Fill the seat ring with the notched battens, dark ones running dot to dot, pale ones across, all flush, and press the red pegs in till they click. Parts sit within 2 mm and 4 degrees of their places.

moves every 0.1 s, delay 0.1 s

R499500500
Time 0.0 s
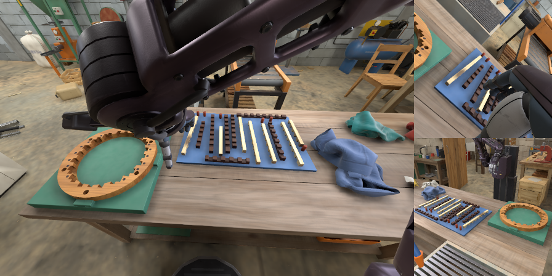C545 R480558302500600500502500600081t513490603i518589604m503590605r489590602l476588586e543489272

hold
Ri501500500r500491501l500498501
Rm501500500r500464495l502480506
Ri502500500m502500500r502447472l505455497
Rr502458456l506449473
Rr502482464l503470461
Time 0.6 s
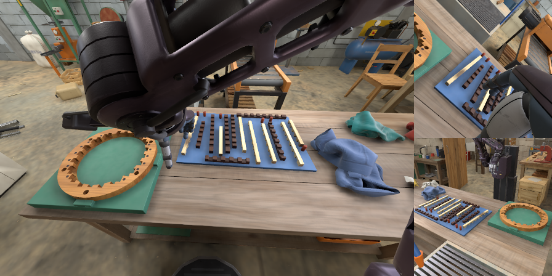C545 R480558302500600500502500600081t513490603i519589604m505590605r490541585l480552588e543489272

Rl501491470
Rl500500489
Rt500501500i500499500m500499500r500501496l501500496
Rt500512501i500485501m500488500
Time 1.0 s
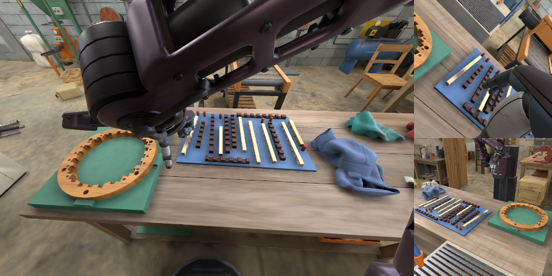C545 R480558302500600500502500600081t513489603i520589604m505590605r492533559l482532552e543489272

R499499500t500512501
Rt500514501i500488500m500488500
Rt500513500i500489500m500488500
Rt500512500i500488500m500488500
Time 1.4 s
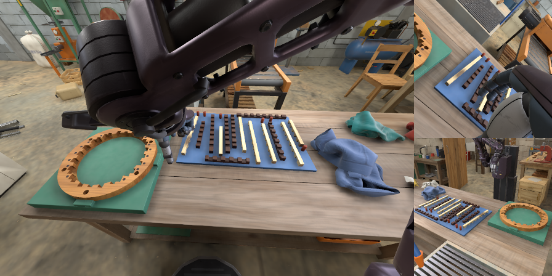C545 R480558302500600500502500600058t513504605i520573605m505576605r492534556l482532551e543489272

Rt500512500i500488500m500488500
Rt500510500i500495500m500489500
Rt500503500i500496500m500495500
Rt500503500m500497500
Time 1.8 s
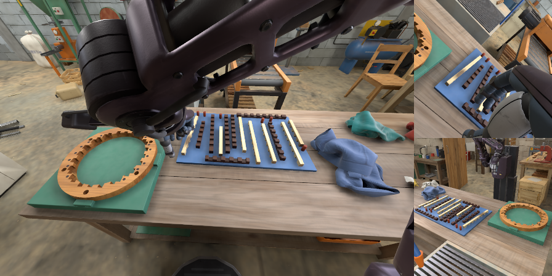C545 R480558302500600500502500600030t513518605i520561605m505561605r492534556l482532551e543489272

R499500499t500506499i500495499m500497499l500500499
Rt501520494i499490497m500490496r500500498l500500498
Rt499500500i500501500m500499500r500499500l500501500
Rt500494501m500503501r500500501
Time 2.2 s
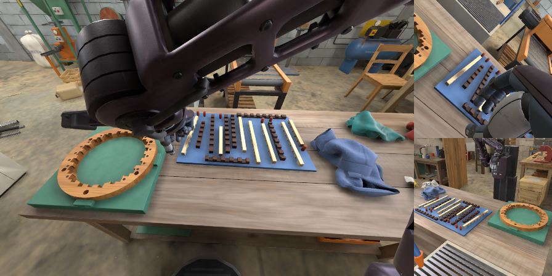C545 R480558302500600500502500600011t513530602i519553604m505554603r492534555l482533549e543489272

Rr500500501l500500501
hold
hold
R498501498498501502500
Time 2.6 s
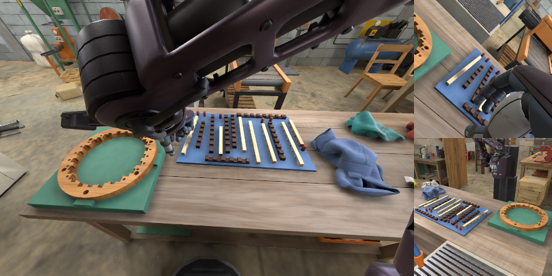C545 R480558302500600500502500600026t513520604i520559605m505559605r492534556l482533550e543489272

R495504496494504506500
R491508492489509513500e504503505
R486511488483515520500e506505507
R482511484476521526500e509507509
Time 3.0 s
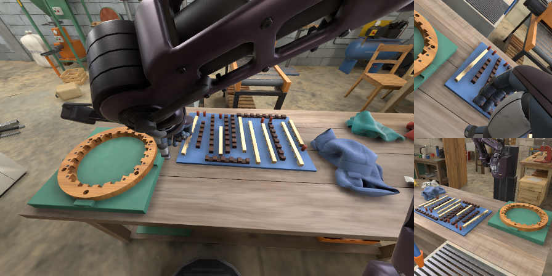C545 R477561299484598488512514598026t513520604i520559605m505559605r492534556l482533550e544490274

R477508483469528531500e512511513
R472503484463535535500e515514516
R468495488457543538500e517516518
R467486496450550539500e519519518
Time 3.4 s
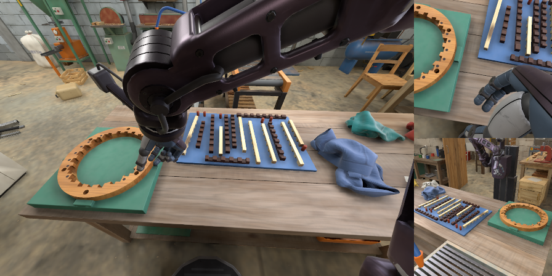C545 R464561292433566467532566567026t513520604i520559605m505559605r492534556l482533550e550495280

R470479508443556540500e521521519
R475474524436562539500
R484473542430566539500
R497479559425568538500
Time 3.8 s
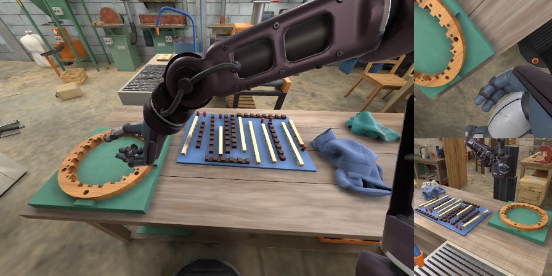C545 R454550302401505513502596473026t513520604i520559605m505559605r492534556l482533550e557504287

R512490571422568537500
R528505578421568538500
R543521580422569538500
R556538573425568538500e522530508
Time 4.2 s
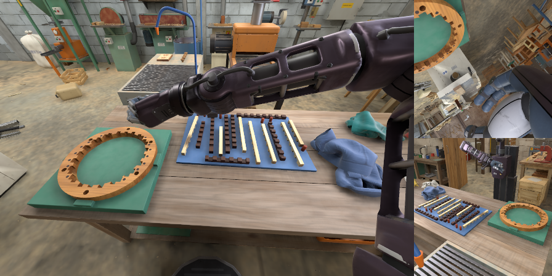C545 R464551333448520583419517444026t513520604i520559605m505559605r492534556l482533550e567516293

R565552562429568537500
R570561547436567535500e519528504
R571566530444565530500e518526503
R569566515452563526500e516524502
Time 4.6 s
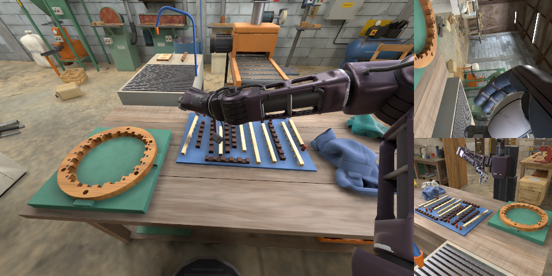C545 R493575352495579561418462542026t513520604i520559605m505559605r492534556l482533550e574527294

R564562502459559521500e514522501
R557556492466553516500e512520500
R548547486473545511500e510516499
R539537484479537506500e507513499
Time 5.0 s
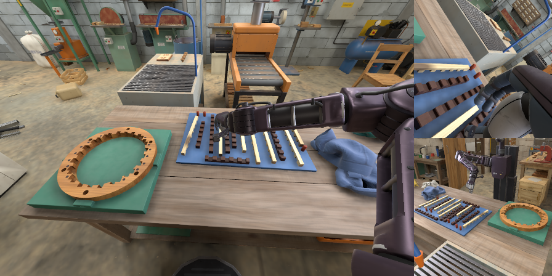C545 R516598350501599516479485597026t513520604i520559605m505559605r492534556l482533550e579535294

R529527485485528503500e505509499
R518517489490518502500
R508508494495509501500
hold
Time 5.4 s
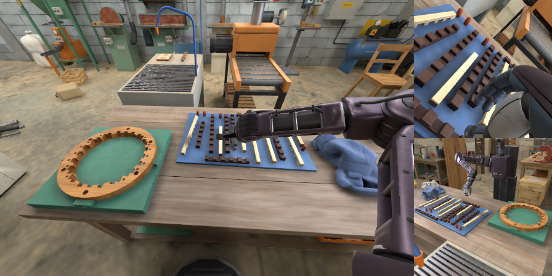C545 R525606345499600500508500600026t513520604i520559605m505559605r492534556l482533550e581538294

hold
R498499499
hold
R499499499
hold
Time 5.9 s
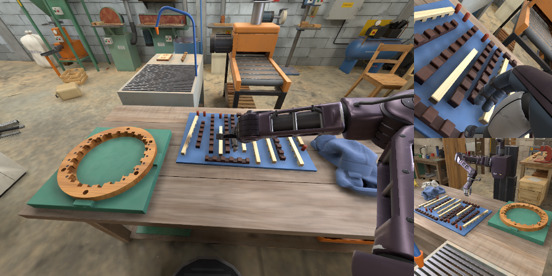C545 R525606345500600500508500600026t513520604i520559605m505559605r492534556l482533550e581538294

R499499499
hold
R499499499
hold
R499499499
hold
R499500499
R499507499
R499516499
R499526499500501499500
